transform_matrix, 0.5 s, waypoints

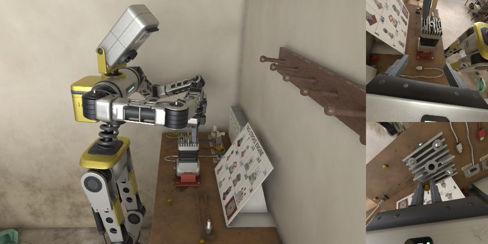R 386 51 222, 1 0 -100, 15 99 0, 16. L 353 282 250, -1 -77 -64, -100 1 0, 90. Base. Camera 522 -1215 830, -14 91 -38, 99 15 1
right matrix: -0.989 0.149 0.007 0.386 0.149 0.989 0.001 0.051 -0.006 0.002 -1.000 0.222; gripper: 0.016
left matrix: 0.000 -1.000 -0.007 0.353 -0.639 0.005 -0.769 0.282 0.769 0.005 -0.639 0.250; gripper: 0.090
base: 0.000 0.000 0.000

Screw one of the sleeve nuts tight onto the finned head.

right matrix: -0.686 0.727 0.006 0.386 0.727 0.686 -0.002 0.049 -0.006 0.003 -1.000 0.222; gripper: 0.000
left matrix: 0.000 -1.000 -0.007 0.353 -0.640 0.005 -0.769 0.281 0.769 0.005 -0.640 0.250
